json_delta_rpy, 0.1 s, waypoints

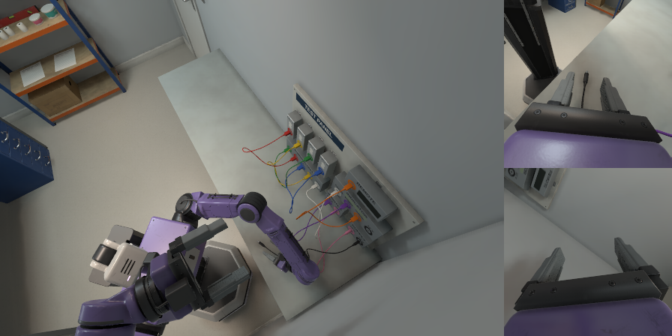R 406 62 784, 71 69 -16, -43 60 68, 94. L 411 184 65, -80 33 -50, 38 92 0, 50. Base. Camera 510 17 1235, -21 41 -89, 97 23 -12

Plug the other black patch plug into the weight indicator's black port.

{"right": {"position": {"x": 0.1, "y": -1.0, "z": 0.5}, "rotation": {"roll": -0.4, "pitch": 0.2, "yaw": 0.0}}, "left": {"position": {"x": -6.0, "y": 3.7, "z": -5.0}, "rotation": {"roll": 0.0, "pitch": 0.0, "yaw": -0.3}, "grip": 0.26}}
